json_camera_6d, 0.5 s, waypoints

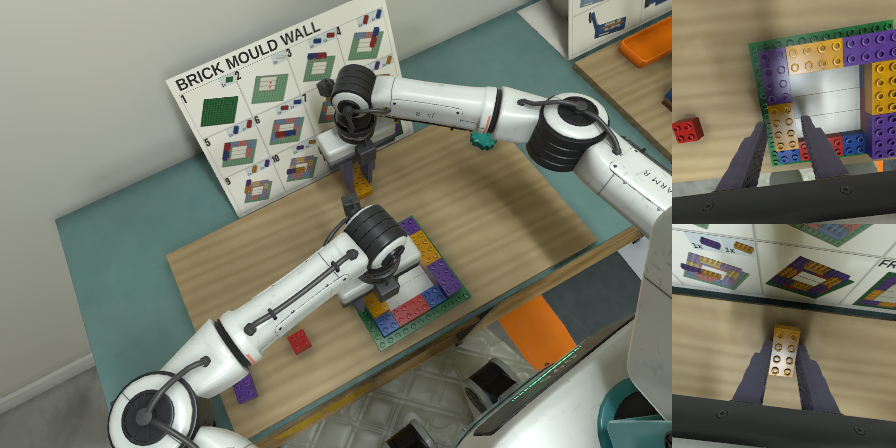R 44 -89 913, 7 42 90, 89 -43 13, 30. L 63 124 782, 6 42 91, 87 -47 16, 45. Base. Camera 834, -6 -42 -90
{"right": {"position": [0.044, -0.089, 0.913], "rotation": [-0.444, -0.798, 0.407, 0.894, -0.428, 0.135], "gripper": 0.030}, "left": {"position": [0.063, 0.124, 0.782], "rotation": [-0.489, -0.778, 0.395, 0.870, -0.467, 0.156], "gripper": 0.045}, "base": [0.000, 0.000, 0.000]}

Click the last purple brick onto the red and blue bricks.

{"right": {"position": [0.053, -0.086, 0.851], "rotation": [-0.219, -0.878, 0.424, 0.974, -0.226, 0.036], "gripper": 0.000}, "left": {"position": [-0.003, 0.137, 0.733], "rotation": [-0.467, -0.785, 0.406, 0.882, -0.448, 0.148], "gripper": 0.045}, "base": [0.000, 0.000, 0.000]}
